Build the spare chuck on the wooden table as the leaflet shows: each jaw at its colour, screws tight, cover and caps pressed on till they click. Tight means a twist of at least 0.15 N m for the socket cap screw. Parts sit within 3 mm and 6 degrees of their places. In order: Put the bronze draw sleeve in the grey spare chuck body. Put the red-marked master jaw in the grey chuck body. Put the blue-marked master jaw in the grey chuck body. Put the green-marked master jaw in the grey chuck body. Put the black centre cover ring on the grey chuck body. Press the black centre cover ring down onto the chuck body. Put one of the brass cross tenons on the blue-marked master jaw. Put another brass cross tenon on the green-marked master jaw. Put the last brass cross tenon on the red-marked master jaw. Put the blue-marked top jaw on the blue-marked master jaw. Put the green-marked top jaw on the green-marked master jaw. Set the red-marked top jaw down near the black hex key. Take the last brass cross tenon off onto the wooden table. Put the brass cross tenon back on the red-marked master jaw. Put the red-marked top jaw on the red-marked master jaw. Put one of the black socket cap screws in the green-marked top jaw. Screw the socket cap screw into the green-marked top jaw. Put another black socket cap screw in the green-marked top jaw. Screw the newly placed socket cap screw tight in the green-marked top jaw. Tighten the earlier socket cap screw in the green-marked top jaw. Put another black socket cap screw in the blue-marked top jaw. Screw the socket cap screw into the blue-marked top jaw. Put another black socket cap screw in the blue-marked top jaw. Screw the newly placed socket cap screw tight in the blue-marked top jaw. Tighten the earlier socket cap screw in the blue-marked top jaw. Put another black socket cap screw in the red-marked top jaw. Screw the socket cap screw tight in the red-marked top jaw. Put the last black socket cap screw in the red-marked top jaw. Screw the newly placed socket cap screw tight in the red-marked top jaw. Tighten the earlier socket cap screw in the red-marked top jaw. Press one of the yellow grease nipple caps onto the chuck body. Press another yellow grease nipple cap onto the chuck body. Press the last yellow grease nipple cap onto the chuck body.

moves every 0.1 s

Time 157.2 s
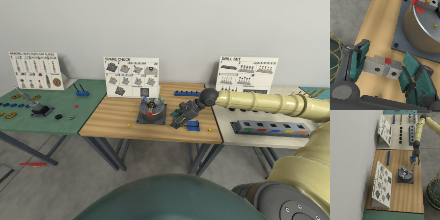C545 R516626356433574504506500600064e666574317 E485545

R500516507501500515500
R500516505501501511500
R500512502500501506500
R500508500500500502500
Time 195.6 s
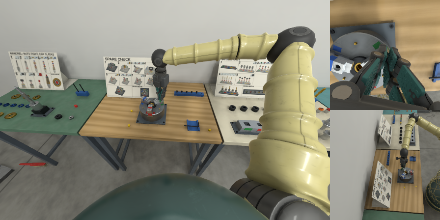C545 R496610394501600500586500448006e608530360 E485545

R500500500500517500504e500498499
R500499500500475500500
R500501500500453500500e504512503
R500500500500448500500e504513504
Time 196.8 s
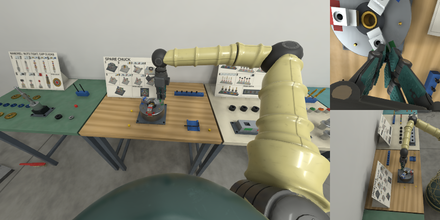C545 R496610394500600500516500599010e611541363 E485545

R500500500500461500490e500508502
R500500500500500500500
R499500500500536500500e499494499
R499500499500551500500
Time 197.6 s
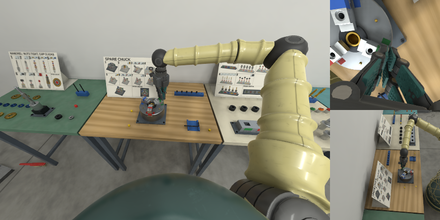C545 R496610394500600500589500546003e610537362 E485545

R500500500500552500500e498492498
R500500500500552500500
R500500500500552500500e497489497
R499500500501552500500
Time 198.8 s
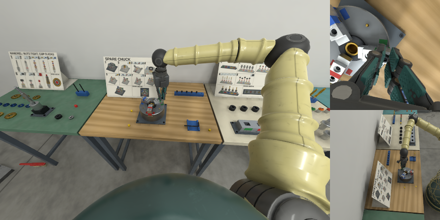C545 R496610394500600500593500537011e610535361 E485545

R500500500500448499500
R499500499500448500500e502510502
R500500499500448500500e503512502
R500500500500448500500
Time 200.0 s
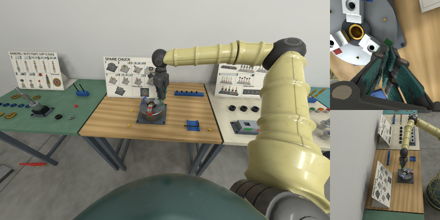C545 R496610394500600500575500566003e610538362 E485545

R500500500500552500500e498491498
R500500500500552500500e497490498
R500500500500552500500e497489497
R500500500500552500500e497489497
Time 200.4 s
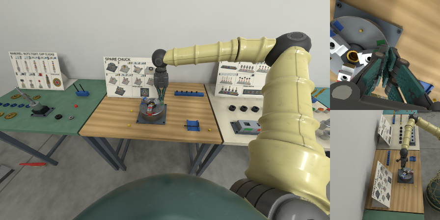C545 R496610394500600500600500503003e609534361 E485545

R500500500501552500500e497489497
R500500500501552500500
R500500500500543500500e497490497
R500500500500522500500
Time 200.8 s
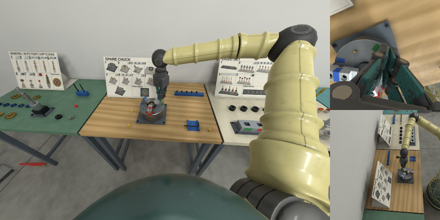C545 R496610394500600500573500432003e608529360 E485545

hold
hold
R499500500500478500510e501506502
R499500500500456500505e503511503
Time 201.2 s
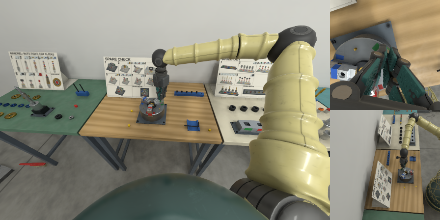C545 R496610394500600500586500449013e608530360 E485545

R500500500500448500500e503513504
R500500499500448499500
R499500499500448499500e503510503
R499500499500448500500e503513503
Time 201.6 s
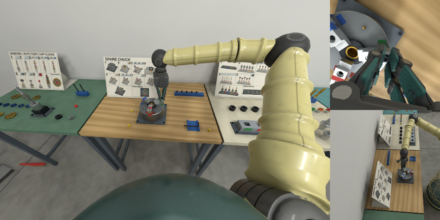C545 R496610394500600500597500525011e610534361 E485545

R500500500500448500500e503513503
R500499500500448500500
R499500500500448500500e501510503
R499500500500448499500
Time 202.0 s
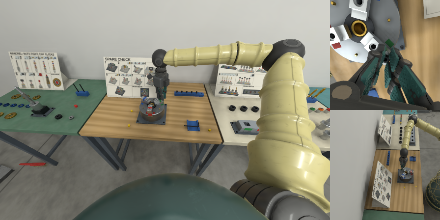C545 R496610394500600500550500587011e611539362 E485545

R500500500500448499500e500510503
R500500499500448500500
R500500499500468500489
R500499500500509500500e500500500
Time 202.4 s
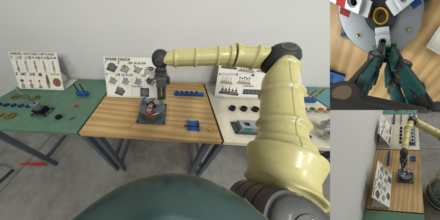C545 R496610394500600500497500600007e611542363 E485545

R499500500500540500500
R499500500500551500500e499492498
R499500499500553500500
R500500500500553500500e499492498
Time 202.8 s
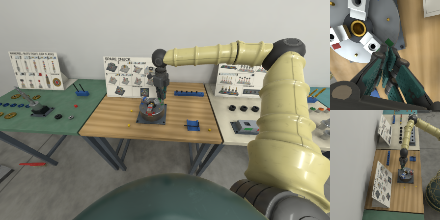C545 R496610394500600500567500574003e610539362 E485545

R500500500500552500500
R500500500500552500500e498491498
R500500500501552500500
R499500500501552500500e498490497
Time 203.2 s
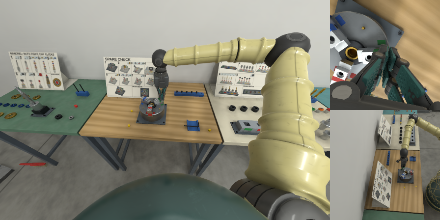C545 R496610394500600500600500505003e609534361 E485545

R499500500500552500500
R499500500500552500500e498490497
R500500499501549500510
R500500499500517500505e500497499
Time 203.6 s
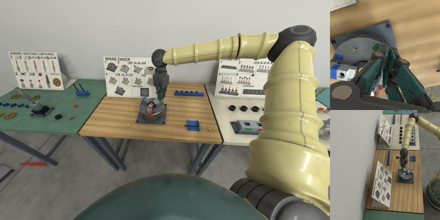C545 R496610394501600500579500439010e608529360 E485545

R500500500500475500500
R500500501500453500500e504512503
R500500500500448500500
R499500499500448500500e503513504
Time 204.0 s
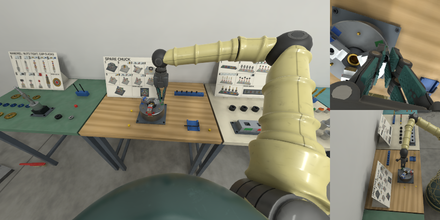C545 R496610394500600500600500502011e609533361 E485545

R499499499500448500500
R499500500500448500500e502512503
R500500500500448499500
R500500500500448499500e502511503
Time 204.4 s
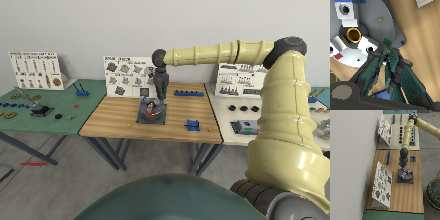C545 R496610394500600500569500572011e610538362 E485545

R499500500500447500500
R500500500500447500500e503510502
R500500499500448500500e502511502
R499500499500462500489
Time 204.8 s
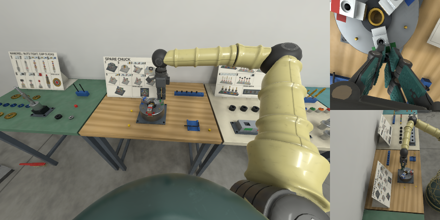C545 R496610394500600500506500600011e611542363 E485545

R499500500500501500500e498501501
R499499500500536500500e500495499
R500500500500550500500
R500500499500552500500e498490498
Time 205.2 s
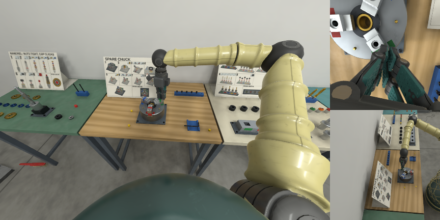C545 R496610394500600500547500588003e611540363 E485545

R500500500500553500500
R500500500500553500500e498491498
R500500500500552500500
R499500500500552500500e499490497
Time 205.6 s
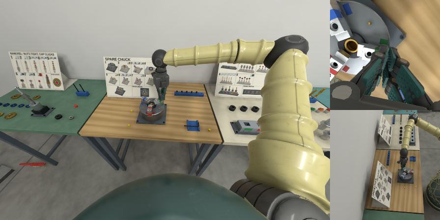C545 R496610394500600500596500528003e610536362 E485545

R499500500500552500500e498492498
R499500500500552500500
R500499500501552500500e497489497
R500499500501551500510
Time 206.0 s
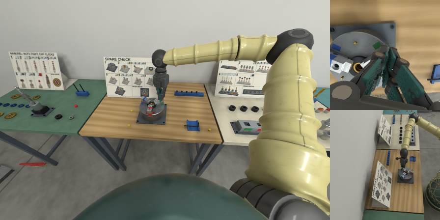C545 R496610394500600500587500451003e609532360 E485545

R500500500500525500505
R499500500500482500500e501506502
R499500500500456500500
R501500500500449500500e504513503
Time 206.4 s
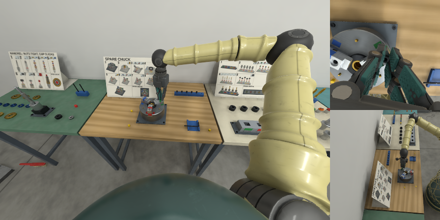C545 R496610394500600500598500478011e609532360 E485545

R500500499500448500500
R499500499500447499500e502510503
R499500500500447499500e501512504
R500500500500448500500
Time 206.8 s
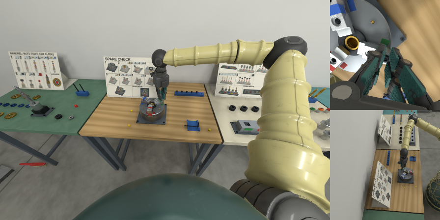C545 R496610394500600500584500555011e610537362 E485545

R500500500500448500500e502509502
R500500500500448500500e501511503
R499500500500448499500e502511503
R500500500500448500500
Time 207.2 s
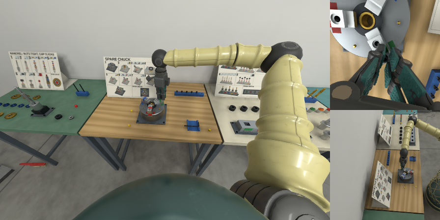C545 R496610394500600500520500598011e611541363 E485545

R500500499500455500489e500508502
R500500499500492500500
R499500500500531500500e499496499
R499500500500549500500
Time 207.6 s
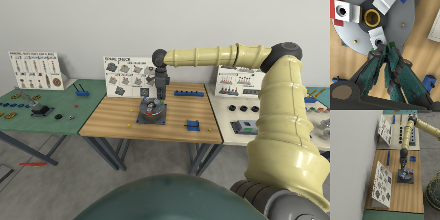C545 R496610394500600500526500597007e611542363 E485545

R499500499500552500500e498491498
R499500499500552500500e499491498
R500500500500552500500e498491498
R500499500500552500500e499492498
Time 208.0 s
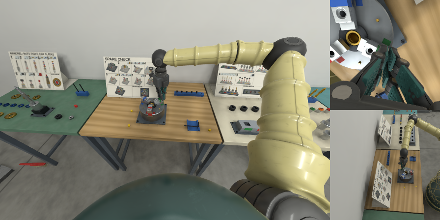C545 R496610394500600500581500558003e610538362 E485545

R500499500500553500500
R500499500501552500500e498488497
R500499500501552500500
R499499500500552500500e497489497
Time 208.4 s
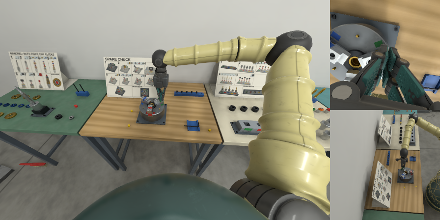C545 R496610394500600500596500473003e609533361 E485545

R499499500500552500500
R499499500501542500500e498491497
R500499499501522500500
hold
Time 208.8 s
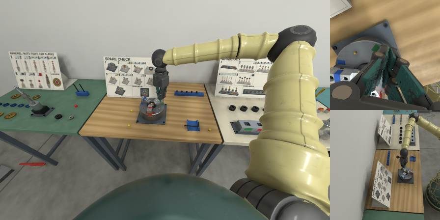C545 R496610394500600500572500431003e608529360 E485545

hold
hold
R499499500500478500510
R499499500500456500505e503510503
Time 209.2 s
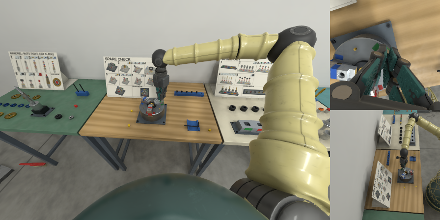C545 R496610394500600500586500449014e608530360 E485545

R500499500500448500500
R500501500500448499500e503513504
R499500500500448499500
R499500499500448500500e502512503
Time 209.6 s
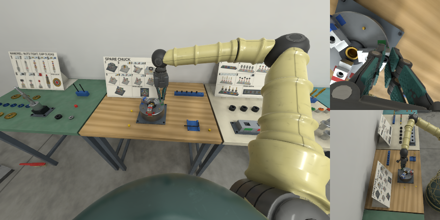C545 R496610394500600500599500515011e609535361 E485545

R500500499500448500500
R500500500500448500500e502511503
R500500500500448499500e501513504
R500501500500448499500
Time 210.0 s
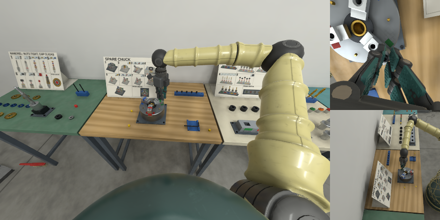C545 R496610394500600500550500587011e611540363 E485545

R500500500500448500500e501509502
R499499499500448500500
R500500499500468500489e501505501
R499500500500509500500e501501500
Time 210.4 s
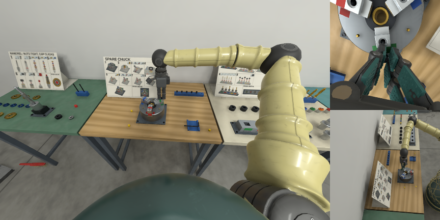C545 R496610394500600500498500600005e611543363 E485545

R499500500500540500500
R499500500500551500500e498491498
R500500500500552500500
R500500500500552500500e498491498
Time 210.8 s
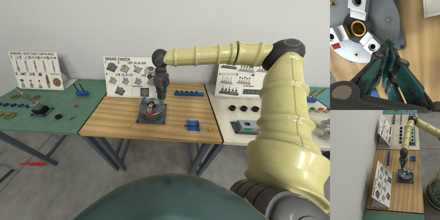C545 R496610394500600500567500574003e611539362 E485545

R500500500500553500500e498491498
R500500500500552500500e498491498
R500500500500552500500e497491498
R499500500500552500500
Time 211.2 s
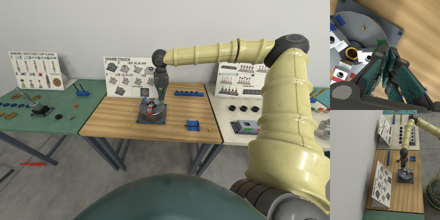C545 R496610394500600500600500505003e610535361 E485545

R499500499500552500500e497489497
R500500499501552500500e498491497
R500500500501549500510
R500500500500517500505e499496499
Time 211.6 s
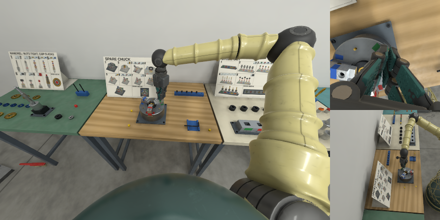C545 R496610394500600500579500439009e608530360 E485545

R500499500500477500500
R500500500500456500500e503511503
R500500500500450500500e503513504
R499500500500449500500e502512504
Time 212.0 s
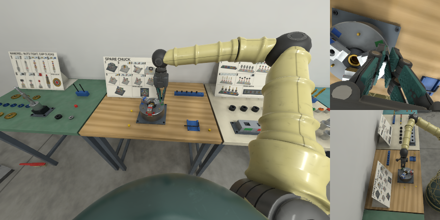C545 R496610394500600500600500499011e610534361 E485545

R499500500500450499500e502510503
R500500499500450499500
R500500500500453500489e502509502
R499500500500484500500
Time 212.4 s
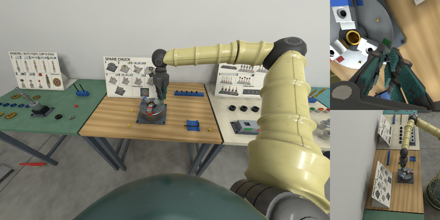C545 R496610394500600500580500559010e610538362 E485545

R500500500500524500500e498498500
R499499500500545500500
R500499499501550500500e498490497
R500499499501550500500
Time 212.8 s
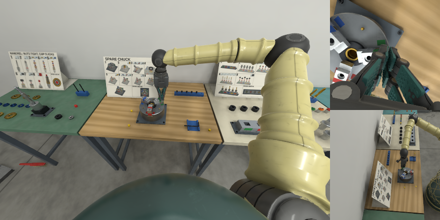C545 R496610394500600500600500501003e610535361 E485545

R500499500500550500500e498490497
R499499500500550500500
R499499500501548500500e497489497
R499499500501533500500
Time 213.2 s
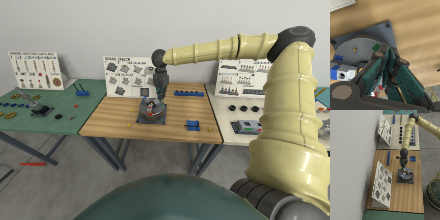C545 R496610394501600500576499435003e608530360 E485545

R500499500500513501500
hold
hold
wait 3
R499498499
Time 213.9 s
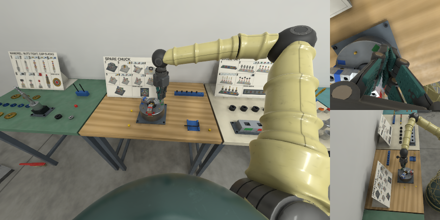C545 R496610394500600500573500431003e608529360 E485545

hold
hold
R500498500500500500510
R500498500500500500508
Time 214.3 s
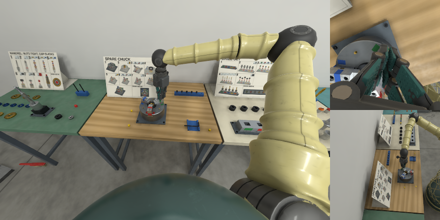C545 R496610394500600500573500431007e608529360 E485545

hold
hold
hold
R500498500
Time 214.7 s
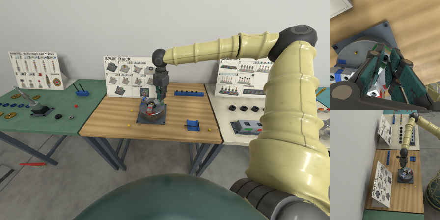C545 R496610394500600500573500431014e608529360 E485545

R502494501
R509491505500498500503
R517490511500495500505e514503494
R527494517500492500500e520509493
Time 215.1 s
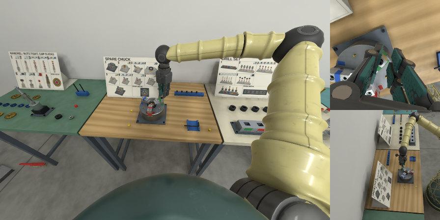C545 R502606397500600500576500435019e612529358 E485545

R536500523500490499504e525512491
R540506525500489499500e526514490
R541510525500488500503e525516490
R540511526500488500500e524516490
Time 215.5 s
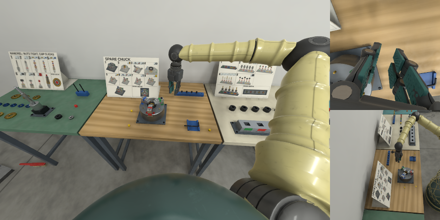C545 R519609408500600500586500450026e623536354 E485545

R540511526500488499504e521515491
R540512526501488499500e519514491
R541513525501489499500e518514491
R542512525500489499500e517514491
